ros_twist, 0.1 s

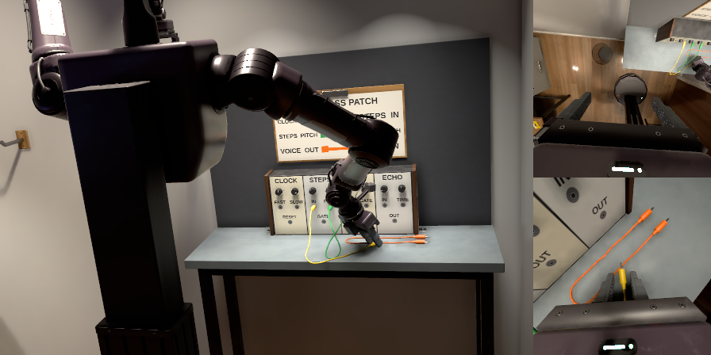R 552 -389 16, 40 -37 -84, -68 -73 1, 28. L 463 172 579, 0 0 -100, 0 -100 0, 110. Base. Camera -1041 -566 640, 93 28 -24, 26 -96 -10

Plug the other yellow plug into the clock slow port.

right_twist: {linear: {x: 0.000, y: 0.000, z: 0.000}, angular: {x: 0.00, y: 0.00, z: 0.00}}
right_gripper: {position: 0.000}
left_twist: {linear: {x: 0.000, y: 0.000, z: 0.000}, angular: {x: 0.00, y: 0.00, z: 0.00}}
left_gripper: {position: 0.110}
cmd_vel: {linear: {x: 0.000, y: 0.000}, angular: {z: 0.00}}
